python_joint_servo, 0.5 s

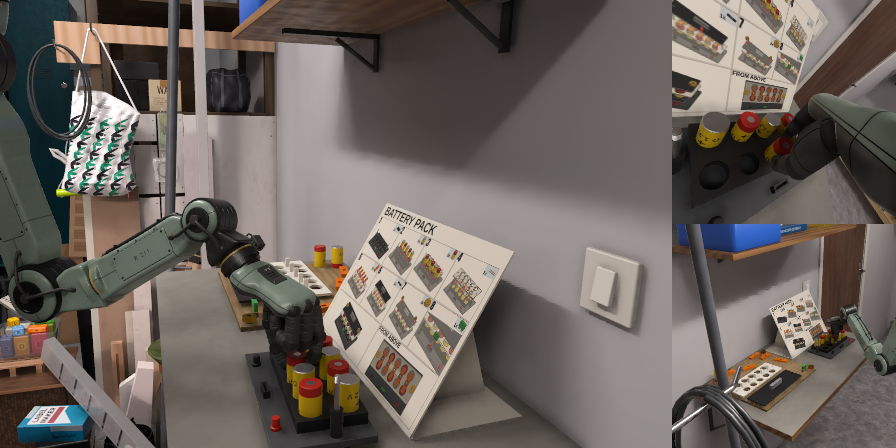R joints 72 12 110 -13 -78 15, 236 -563 68, 0 -14 -99, 1 -99 14, 15, tips 20 33 149, 21 79 150, 8 54 76, -14 51 67. Torso joints 670. Base. Camera -422 -1006 453, 85 49 -20, 50 -87 2
arm.servo_j([1.252, 0.202, 1.912, -0.223, -1.354, 0.269])
arm.gripper.move(0.015)
arm.move_thumb(0.020, 0.033, 0.149)
arm.move_index(0.021, 0.079, 0.150)
arm.move_middle(0.008, 0.054, 0.076)
arm.move_ring(-0.014, 0.051, 0.067)
torso.move(0.670)
base.move(0.000, 0.000, 0.000)

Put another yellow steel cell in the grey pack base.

arm.servo_j([1.252, 0.201, 1.912, -0.223, -1.353, 0.269])
arm.gripper.move(0.022)
arm.move_thumb(0.020, 0.026, 0.148)
arm.move_index(0.020, 0.087, 0.150)
arm.move_ring(-0.014, 0.051, 0.068)
